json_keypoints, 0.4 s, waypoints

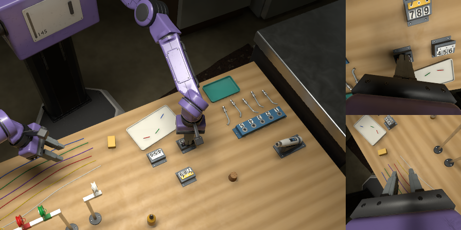R 506 -241 141, 34 46 -82, 80 -60 0, 30. L 690 149 53, 6 -4 -100, -59 -81 0, 1. Camera 1080 -311 1199, -37 36 -86, 63 78 5
{"right": {"points": [465.6, -296.5, 239.8, 486.3, -226.1, 141.6, 526.7, -256.2, 141.4]}, "left": {"points": [682.5, 154.3, 172.3, 683.4, 140.3, 52.6, 696.0, 157.6, 52.6]}}

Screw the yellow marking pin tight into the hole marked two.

{"right": {"points": [465.1, -296.2, 240.1, 485.9, -225.8, 141.9, 526.3, -256.0, 141.8]}, "left": {"points": [680.2, 147.5, 172.1, 692.4, 136.6, 52.5, 685.0, 163.0, 52.5]}}
